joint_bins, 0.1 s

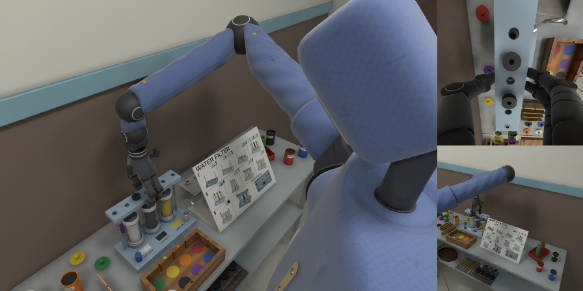R joints 111 45 -121 115 -69 6 -7, 688 -268 1076, 0 0 -100, -96 26 0, 53, tips 0 -38 176, 15 38 178, -15 38 177. Torso joints 844. Base. Camera 148 291 1822, 34 -74 -58, -91 -42 2

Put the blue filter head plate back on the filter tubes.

127 128 128 128 128 128 128 65 128 128 128 128 128 128 128 128 128 128 128 128 128
